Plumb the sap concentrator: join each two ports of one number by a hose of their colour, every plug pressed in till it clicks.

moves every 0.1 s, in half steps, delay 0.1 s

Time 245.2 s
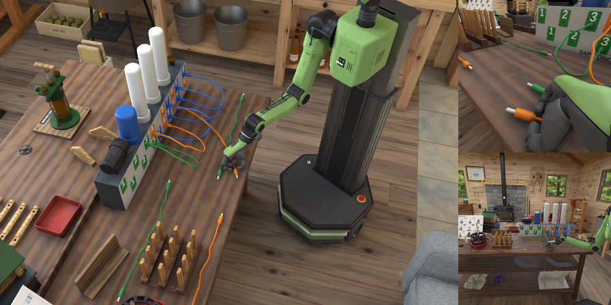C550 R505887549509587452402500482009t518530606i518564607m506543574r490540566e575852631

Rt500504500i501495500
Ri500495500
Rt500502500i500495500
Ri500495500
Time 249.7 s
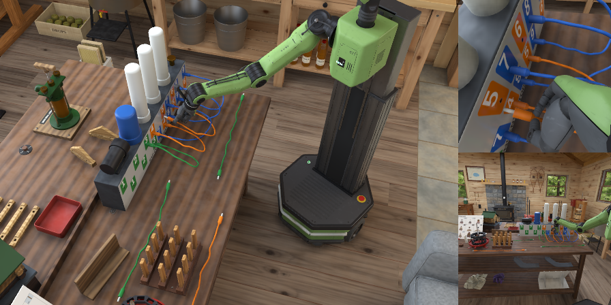C550 R439865597439570462521560577000t517536607i519553608m507545563r490543556e527823630

R496492520
R490496510
R485498505
R485498503t502510495i502491495
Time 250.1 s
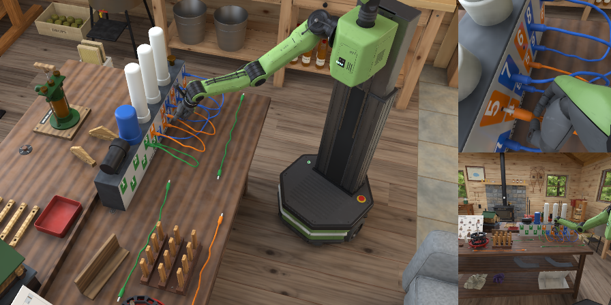C550 R438864601440571464522558579000t517536607i519553608m507545563r490543556e526822631

R489492502t502511494i502490494
R496486501t502513493i502488493
R495480503t502514492i502487492
R491478504t502516491i502485490
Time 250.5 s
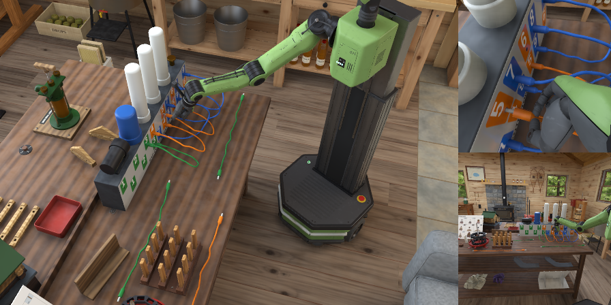C550 R437863601440572464522558579000t517537607i520553608m507545563r490543556e525821631

R487480506t502516490
R486486510
hold
R493494505
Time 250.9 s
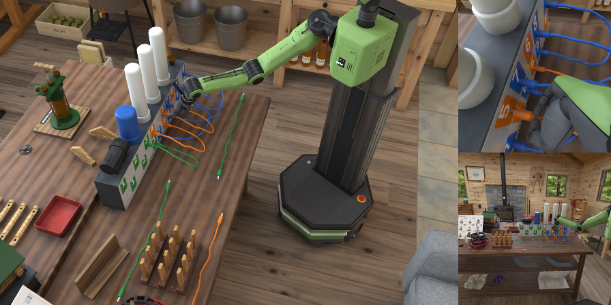C550 R436860601440572465522557579000t517537607i519554608m507545563r490543556e524820630

Rt503516490
hold
hold
hold
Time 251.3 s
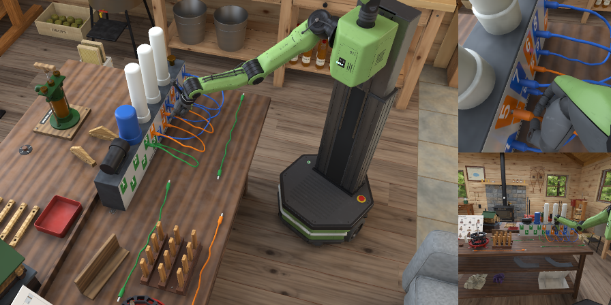C550 R436860601440572465522557579000t517537607i519554608m507545563r490543556e524820630

R493494505500498500500
hold
hold
R493494505500500502500
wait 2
R489492506
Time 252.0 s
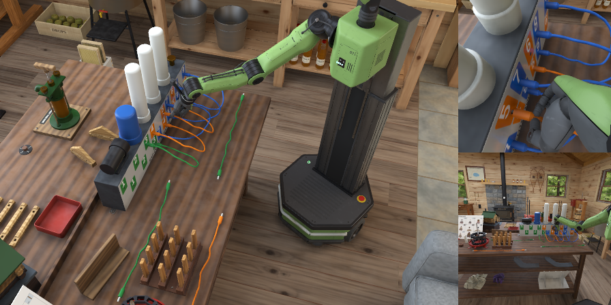C550 R436860602440572465522557579000t517537607i519554609m507545563r490543556e524820630

R482490507
R479492504498500502500
R477494502
R477496506
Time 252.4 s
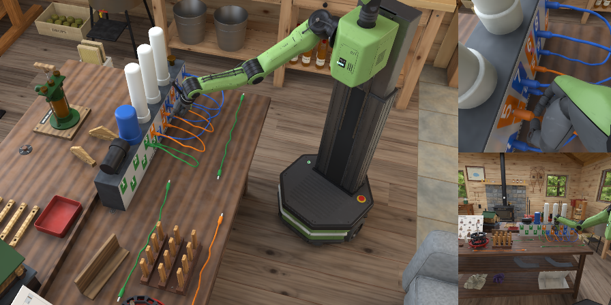C550 R435860601440572464522557579000t517537606i519554609m507545563r490543556e524819630

R478498510
R482496509
R482494507
R482492507
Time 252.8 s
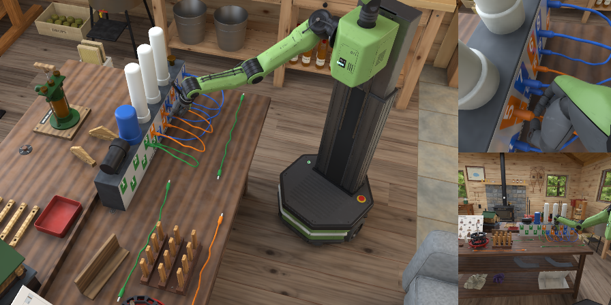C550 R434861602440572464522558579000t517537606i519554609m507545563r490543556e523818630

hold
hold
R491494504t503514492i503486491m500499501r500500501
R500494502t502506496i501496495m500499504r500499504
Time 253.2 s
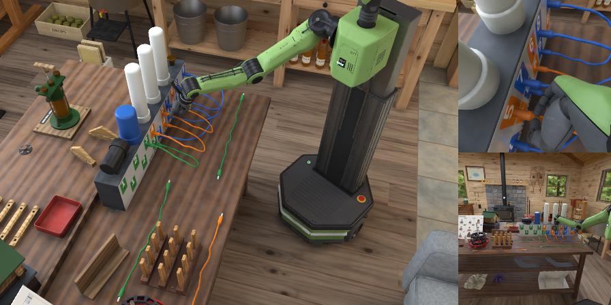C550 R434860602440572464522558579000t517537606i519554609m507545563r490543556e523818630

R504496501t501497499i500506498m500498508r500497507
R506498499t501493501i499510499m500499509r500499506
R508496501t501492502i499511500r500499506
R512494502502500498500t500494501i498510501m500500505r500500504
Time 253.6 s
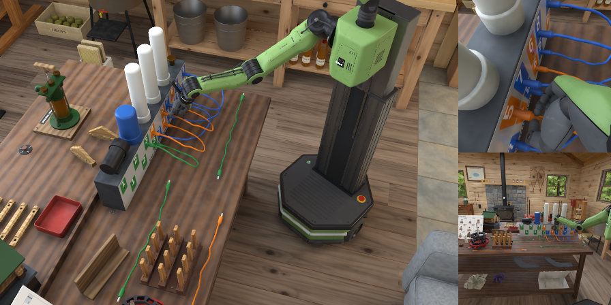C550 R435860601440571464521558579005t518531607i519560607m507543572r490541563e524819630

R515488509504500499500t500498499i499509500r500499503
R520476514504500499500i499507500
R522458514505502497500
R524442514505506497500i499504501
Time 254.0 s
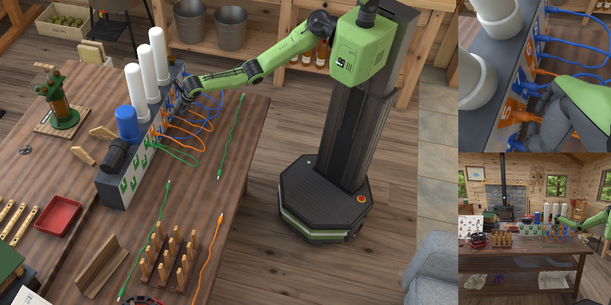C550 R437856602441573465522556580010t518529606i517566607m507543575r490540566e524820632

R522424512
R517418509502504500500i500500501
R496434501497502504500i501497500
R479456494494502509500i501496500
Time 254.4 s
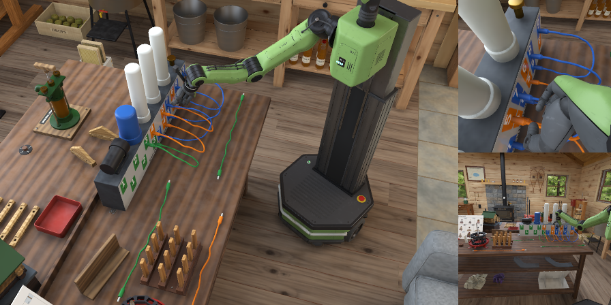C550 R440841604439572468524556580011t518529606i517568608m507543575r490540566e522818633

R481480494
R492492499i500498500
hold
hold
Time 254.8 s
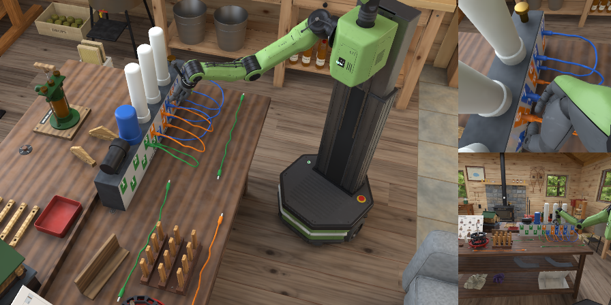C550 R437839603437570467523558578010t518529606i518565608m507543575r490540566e521816632

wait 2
B501500505
B501500514
B502500526
R501500496500498500500 B503500536
